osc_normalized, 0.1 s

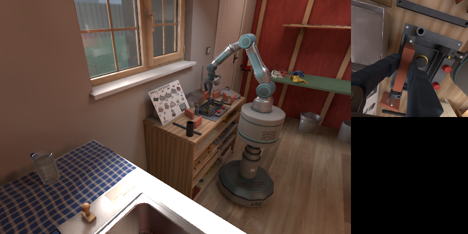R 373 370 144, 0 1 -100, -66 -75 0, 21. Base. Camera -1339 847 822, 87 -7 -48, -8 -100 1

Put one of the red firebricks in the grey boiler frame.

[-0.002, 0.004, -0.038, 0.000, 0.000, 0.000, 0.99, 0.000, 0.000, 0.000]
